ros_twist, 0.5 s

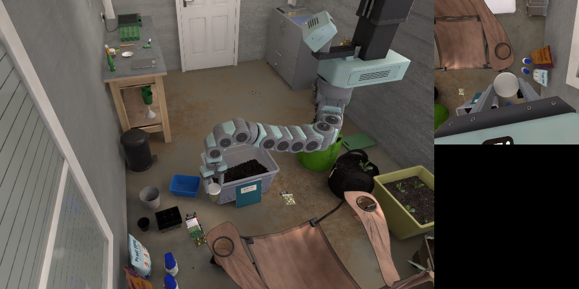R 715 133 1033, 0 0 -100, 98 19 0, 60. Base. Camera 915 934 2032, -20 -72 -66, -96 26 0

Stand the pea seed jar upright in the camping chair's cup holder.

twist: {linear: {x: 0.000, y: 0.000, z: 0.000}, angular: {x: 0.00, y: 0.00, z: 0.00}}
gripper: {position: 0.050}
cmd_vel: {linear: {x: -0.032, y: 0.168}, angular: {z: 0.003}}
